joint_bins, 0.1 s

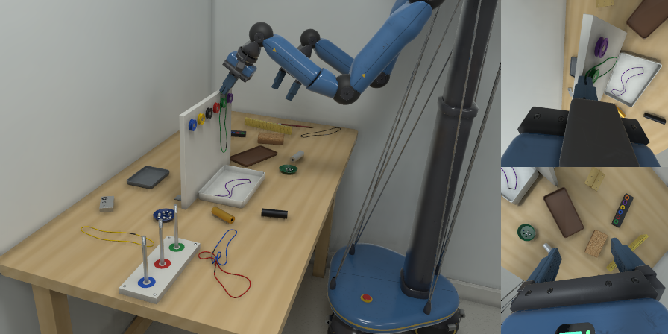R joints -20 8 115 0 -98 156, 517 -57 242, 39 14 -91, 66 -73 17, 94. L joints 6 26 99 7 -94 -101, 669 252 318, 52 -7 -85, -84 10 -53, 2. Torso joints 797. Base. Camera 272 1738 756, 18 -89 -42, -98 -22 4

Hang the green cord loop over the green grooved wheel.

128 128 128 128 128 128 255 128 128 128 127 128 130 32 128 128 128 128
